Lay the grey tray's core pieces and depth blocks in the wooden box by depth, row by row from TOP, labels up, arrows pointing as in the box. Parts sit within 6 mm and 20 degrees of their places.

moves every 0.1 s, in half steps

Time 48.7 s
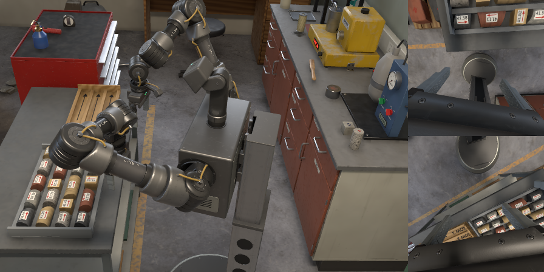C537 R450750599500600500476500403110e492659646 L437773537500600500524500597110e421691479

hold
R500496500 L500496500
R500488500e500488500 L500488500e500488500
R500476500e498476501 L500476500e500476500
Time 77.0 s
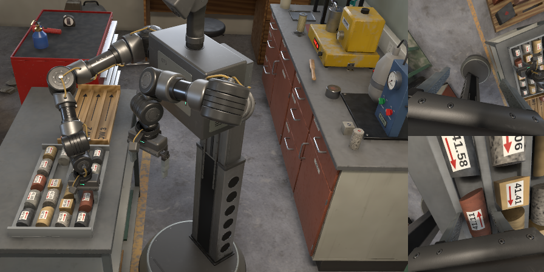C537 R401821552500600500400500496059e381712594 L469725499500600500416500555110e519640465

hold
R500498500498500499470
hold
hold
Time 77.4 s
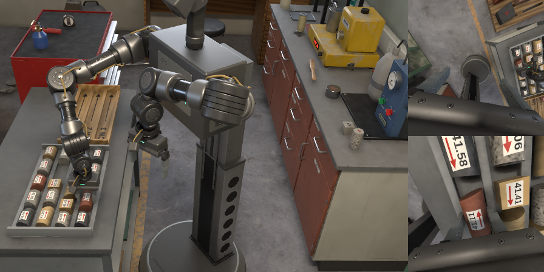C537 R401821552500600499400500496047e380712595 L469725499500600500416500555110e519640465

R500500500
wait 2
R500474500502500501500
R500446500
R498416499
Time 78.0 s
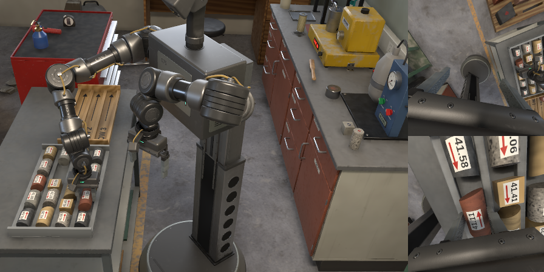C537 R401818552500600500400500496047e379708595 L469725499500600500416500555110e519640465

R498404506500504500500
R490416532500522500500
R479442561500544500500
R472468583501560498500
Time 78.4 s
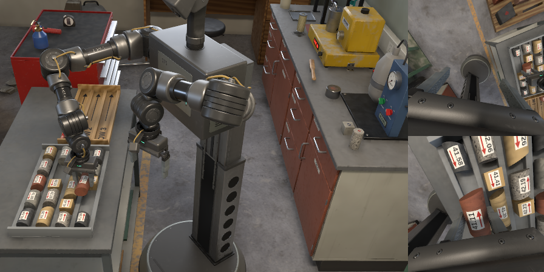C537 R400802556499600500400499506047e373697602 L470725499500600500416500555110e520640465

R467484589501566498500e459494586
R466494594500568500500e464500590
R469496593500568500500e469496590
R470498591500568500500
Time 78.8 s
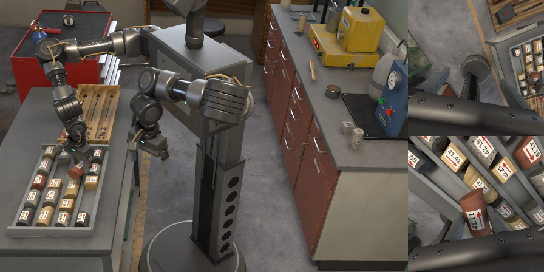C537 R393799574500600500414500550047e366697620 L469725499500600500416500555110e519640465

R467498592500568500500
R469498593501568498500
R470498591501566498500
R467498592502566501500
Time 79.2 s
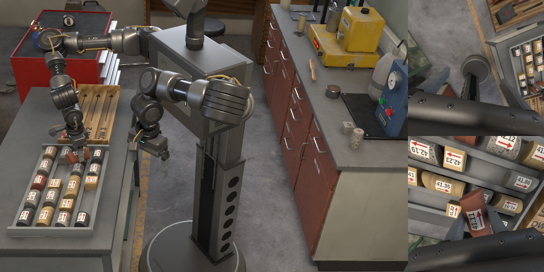C537 R386799595501600500453500588047e362698642 L469725499500600500416500555110e520641465

R469498590502566501500
R470498591500568500500e507496605
R470498591500568500500e513494604
R469498590500566500500e519494599
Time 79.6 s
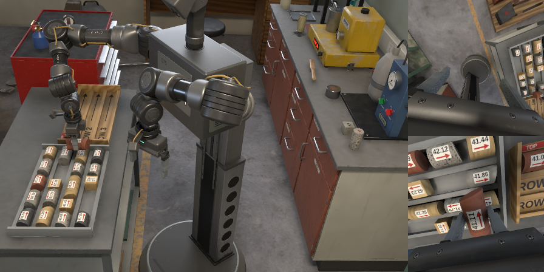C537 R380799611500600500493500600047e363697663 L469725499500600500416500555110e519640465

R467498592500566500500e525496600
R469498590500566500500e530496597
R467496592502568501500
R469496590502568501500
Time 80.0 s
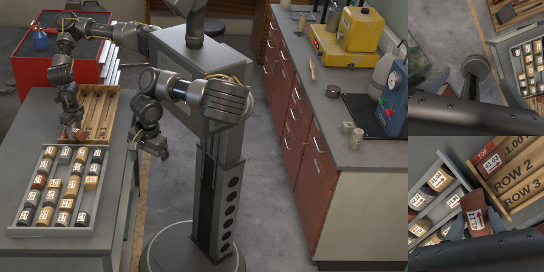C537 R372799632500600500545500589047e369696683 L469725499500600500416500555110e519640465

R469498590500568500500
R467498592500568500500
R469498590500566500500
R467500592500568500500
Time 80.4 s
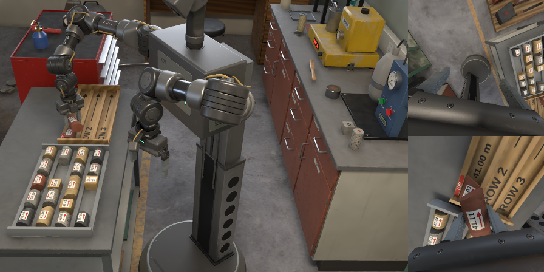C537 R366799651500600500581500559047e378696701 L469725499500600500416500555110e519640465

R469504590500568500500
R471510587502564501500
R472516578502558501500
R480524557500542500500
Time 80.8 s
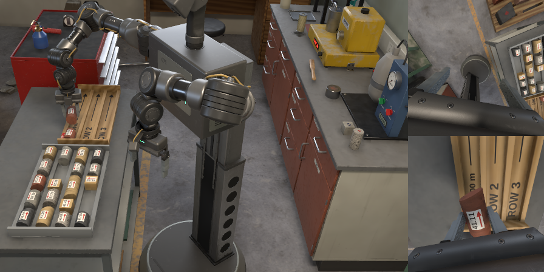C537 R359801669500600500599500516047e386697711 L469725499500600500416500555110e519640465

R488530535500526500500
R494520515502512501500
R499506504
R501496498500500500500
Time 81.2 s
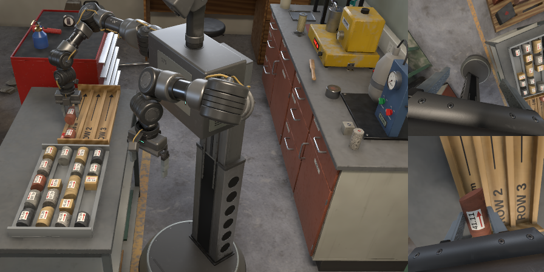C537 R357806674500600500600500504047e387698711 L469725499500600500416500555110e519640465

R503496500
hold
R502506501
R500518500
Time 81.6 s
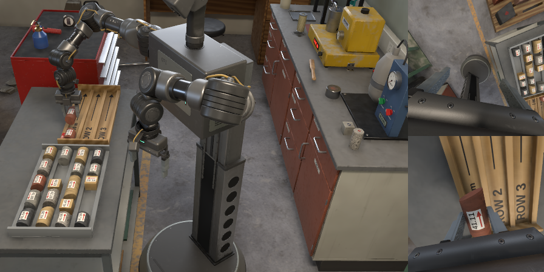C537 R358806674500600500600500504047e386698711 L469725499500600500416500555110e519640465

R501532498
R501544498
R501548498
R501546496
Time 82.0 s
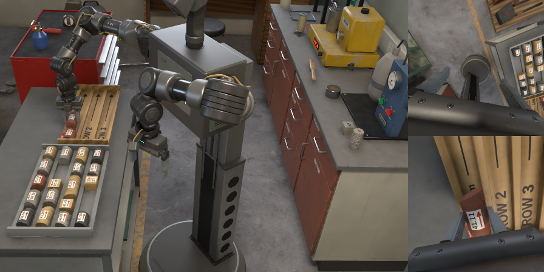C537 R358815674500600500600500504047e383701707 L469725499500600500416500555110e519640465

R501534496
R501524498
R501512498
hold
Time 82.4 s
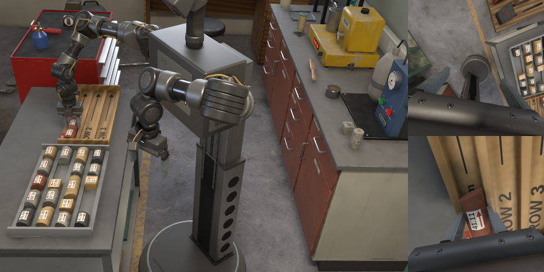C537 R358821673500600500600500504047e381704704 L469725499500600500416500555110e519640465

hold
hold
hold
R500502500500500500512
hold
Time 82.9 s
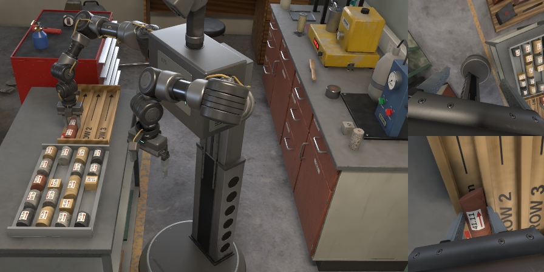C537 R358821673500600500600500504047e382704704 L469725499500600500416500555110e519640465

hold
R500500500
hold
hold
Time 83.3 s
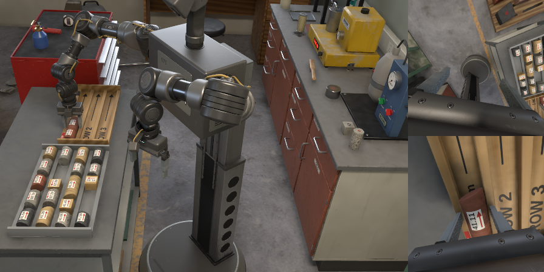C537 R358821673500600500600500504059e381704704 L469725499500600500416500555110e519640465

hold
hold
hold
R500482500
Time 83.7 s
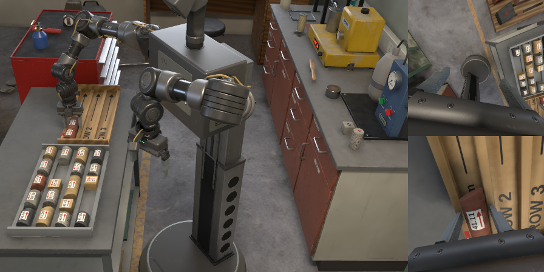C537 R358821673500600500600500504059e381704704 L469725499500600500416500555110e519640465

R500460500
R500438500
R500430493
R497438459
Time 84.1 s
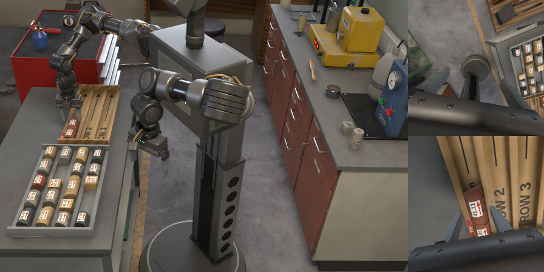C537 R358809672500600500600500504059e385699709 L470725499500600500416500555110e519640465

R493456419
R488478384
R485492368e434504403
R485498358
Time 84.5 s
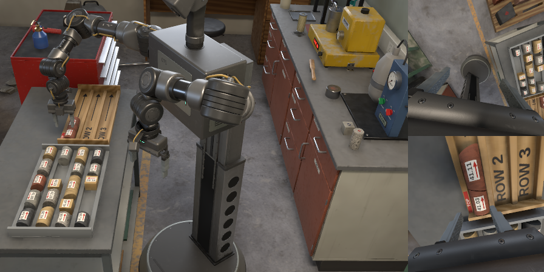C537 R355805648500600500600500504059e376699697 L469725499500600500416500555110e519640465

R485496358
R488498360
R487500362
R485500358
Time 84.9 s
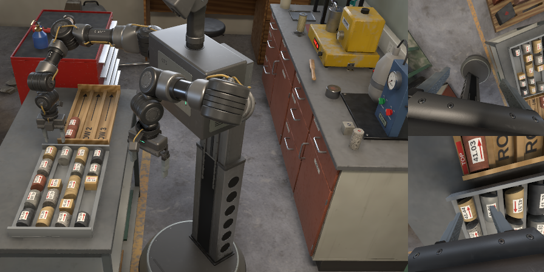C537 R352804620500600500600500504059e366702673 L470725499500600500416500555110e519640465

R485500358e476506364 L500500500
R485500358
R487500362
R488502367
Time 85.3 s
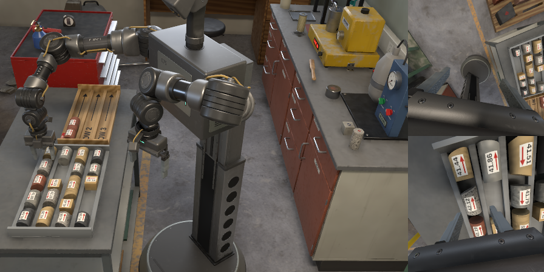C537 R349805591501600500600499504059e362704645 L469725499500600500416500555110e519640465

R488508374
R490516405
R493522437
R495516472
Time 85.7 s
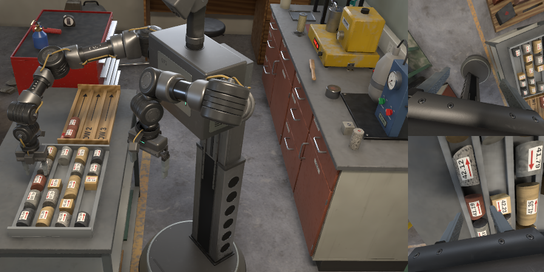C537 R348808573501600500600499504059e366708624 L469725499500600500416500555110e519640465

hold
R500500503
hold
hold
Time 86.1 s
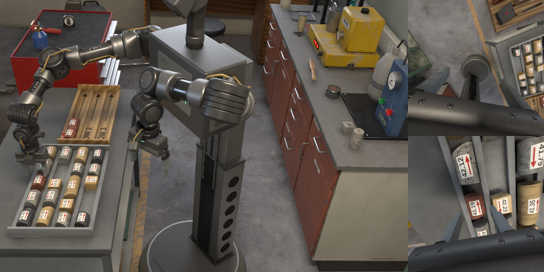C537 R348808573500600500600500504059e366708623 L469725499500600500416500555110e519640465

R500516500
R499534502
R499552502
R497554500
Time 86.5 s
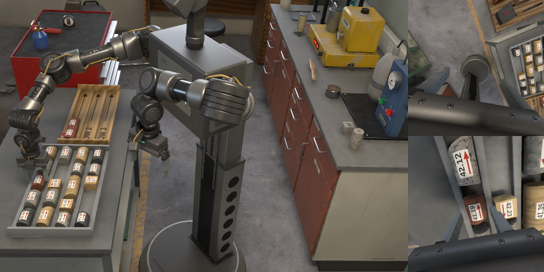C537 R347816573500600500600500504059e368712621 L470725499500600500416500555110e520640465

R500546500
R501530498
R500514500
R502506501
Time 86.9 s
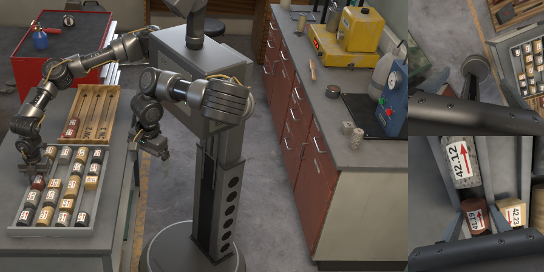C537 R347821573500600500600500504059e370717619 L469725499500600500416500555110e520640465

hold
R500500500499502502470
hold
R500500500500500500500
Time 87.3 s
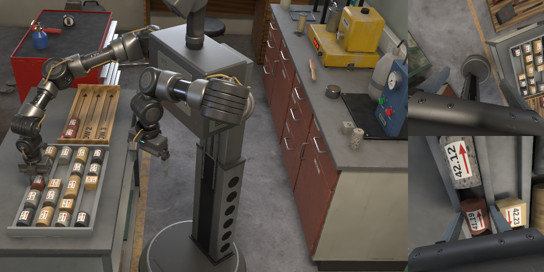C537 R347821573500600499600500503051e370718619 L469725499500600500416500555110e520640465

hold
hold
hold
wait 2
R502474501e492474504
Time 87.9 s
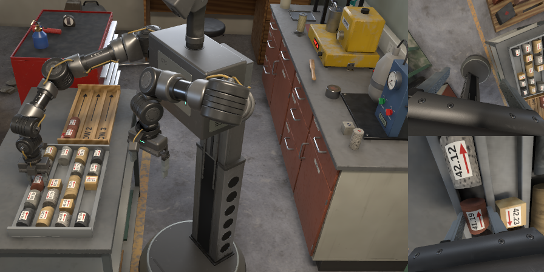C537 R347821573500600500600500504047e370718619 L469725499500600500416500555110e520640465

R502444501
R498414499
R501402508
R503414544
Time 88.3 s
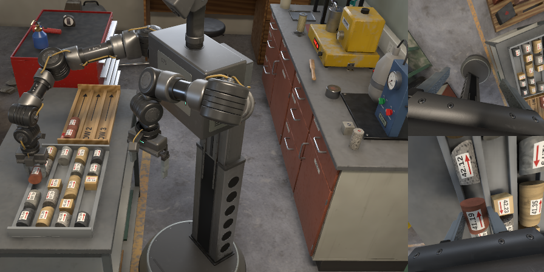C537 R347807574500600500600500504047e366707624 L469725499500600500416500555110e519640465

R508440583
R509468616501500498500
R509484631e489478627
R511496635e498484625
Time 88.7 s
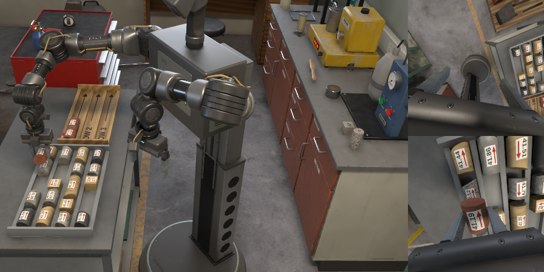C537 R349799594500600500600500504047e362701646 L469725499500600500416500555110e519640465

R512498633e508488628
R512498633e517494626
R512498630e524494619
R512500630e530488614
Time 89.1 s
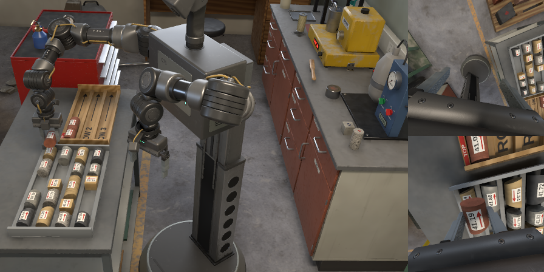C537 R351799621500600500600500504047e365699672 L470725499500600500416500555110e519640465

R512498633e541490619
R512498630e547494611
R512498633e555494609
R512498630
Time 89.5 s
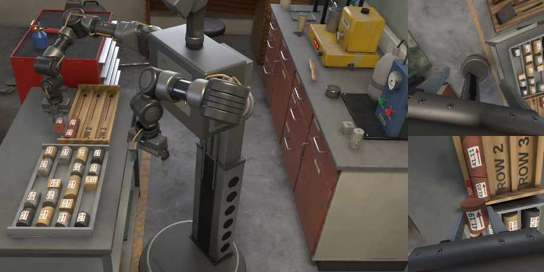C537 R353799645500600500600500504047e375697695 L469725499500600500416500555110e520640465

R512498630
R512500630
R512502630
R511510625
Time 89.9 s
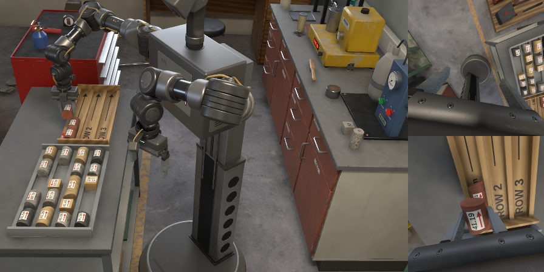C537 R355799671500600500600500504047e389696714 L469725499500600500416500555110e520640465

R508520611
R505530579
R503532544
R502522518
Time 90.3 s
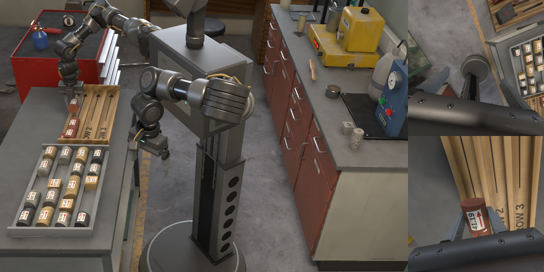C537 R357805692500600500600500504047e395697720 L470725499500600500416500555110e520640465

hold
hold
hold
hold
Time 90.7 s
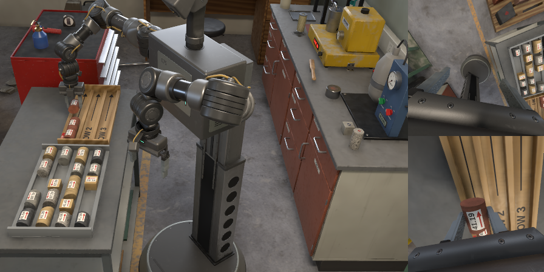C537 R357806693500600500600500504047e395697720 L469725499500600500416500555110e520640465

hold
hold
R501498496
hold
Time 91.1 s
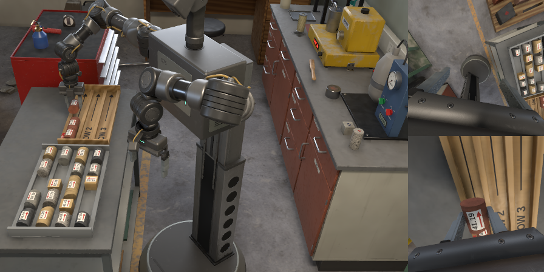C537 R357806692500600500600500504047e395697720 L469725499500600500416500555110e520640465

hold
hold
R500512500
R499526502
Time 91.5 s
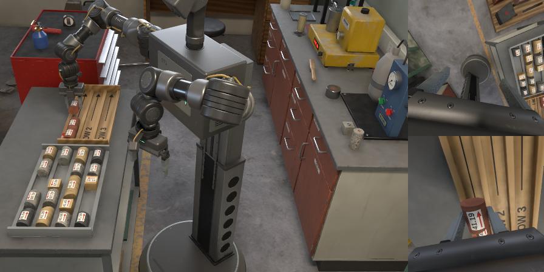C537 R357807692500600500600500504047e395697719 L469725499500600500416500555110e520640465

R500542500
R500550500
R501550498
R501542498
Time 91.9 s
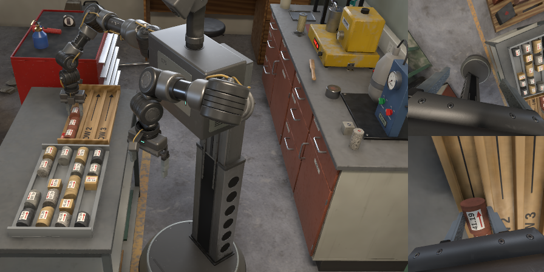C537 R357817692500600500600500504047e390700715 L469725499500600500416500555110e520640465

R502530497
R502520497
hold
hold
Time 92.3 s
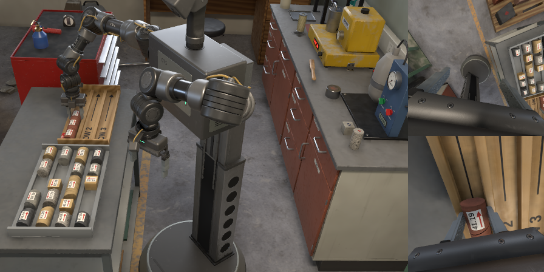C537 R357821692500600500600500504047e388702712 L469725499500600500416500555110e520640465

hold
hold
R500502500500500500512
hold
hold
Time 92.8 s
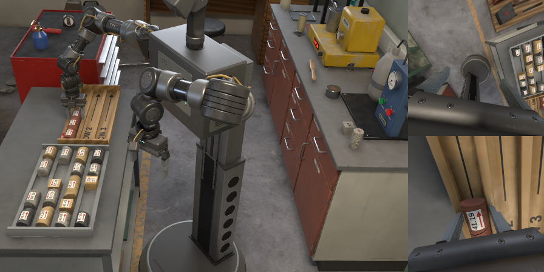C537 R357821692500600500600500504059e388702712 L470725499500600500416500555110e520640465

hold
R500500500
hold
hold
R500484500
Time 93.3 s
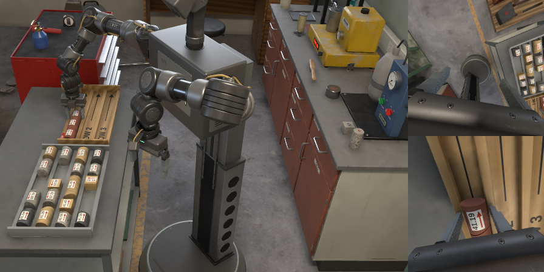C537 R357822692500600500600500504059e388702712 L469725499500600500416500555110e520640465

R500466500
R500448500498500499500
R501438498
R500444500
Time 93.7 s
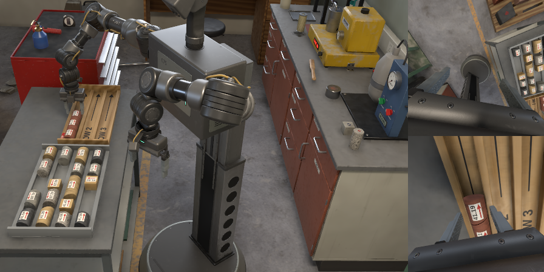C537 R357812692500600500600500504059e392698717 L469725499500600500416500555110e520640465

R500458500
R500478500
hold
hold
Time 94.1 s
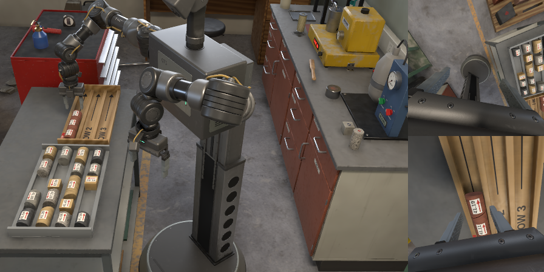C537 R357807692500600500600500504059e394697719 L470725499500600500416500555110e520640465

hold
hold
hold
B500500502
B500500511
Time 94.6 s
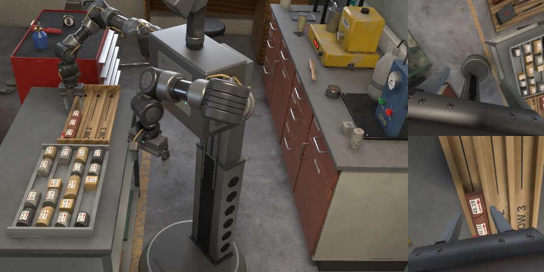C537 R356807691500600500600500504059e394697719 L470725499500600500416500554110e520640465

B500500526
R500500497 B500500536
R501498496 B500500531
B500500515
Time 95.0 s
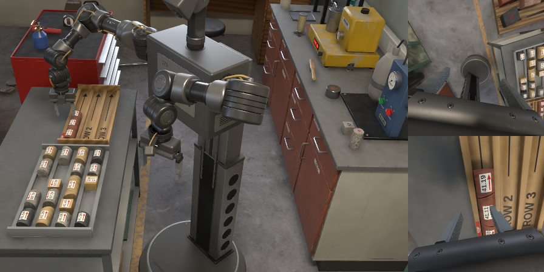C537 R350807677500600500599500513059e385697709 L480725495500600500412500547110e532640467

R502500504
hold
hold
hold
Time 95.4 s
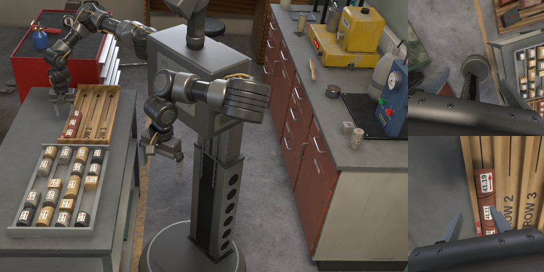C537 R349807678501600500599500513059e385697708 L479725496500600500412500547110e532640467

hold
hold
hold
hold
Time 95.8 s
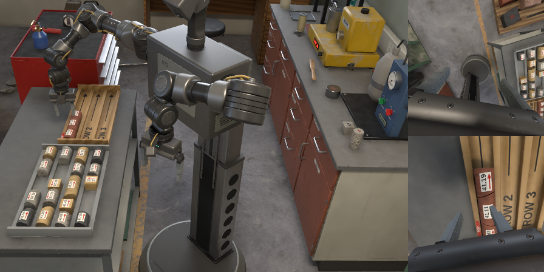C537 R350807677500600500599500513059e385697708 L480725496500600500412500547110e532640467

hold
hold
R504492477
R507484448
